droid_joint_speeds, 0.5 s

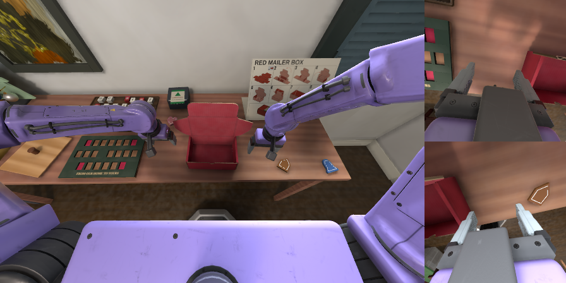R joints 156 1 9 129 -2 -32 28, 398 -202 842, 3 0 -100, -7 -100 0, 85. L joints 130 54 43 128 -71 -72 86, 439 209 849, 21 -1 -98, -3 -100 0, 85. Torso joints 661. Base. Head 0 58. Camera 118 1 1363, 53 0 -85, 0 -100 0

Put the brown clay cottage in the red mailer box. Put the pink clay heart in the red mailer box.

[0.02, 0.33, -0.59, 0.09, -0.29, 0.26, -0.38, 0.10, -0.39, -0.47, 0.22, -1.03, 0.54, -0.04, -0.63, 0.10, -0.001, 0.000, 0.000, 0.000, 0.00, 0.00]
